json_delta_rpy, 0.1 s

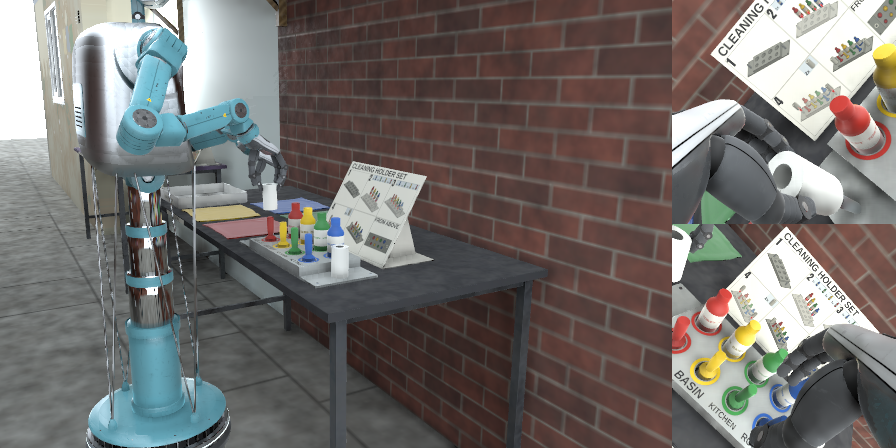R 271 -332 262, 0 0 -100, 100 9 0, 57, tips 15 11 124, 21 83 125, 4 83 125. L 404 -62 192, 0 0 -100, -98 20 0, 41, tips 15 -16 124, 21 -71 125, 4 -72 124. Base. Camera -436 -1955 532, 49 84 -22, 87 -50 0

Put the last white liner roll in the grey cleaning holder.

{"left": {"position": {"x": 0.3, "y": -0.1, "z": -8.0}, "grip": 0.27}}
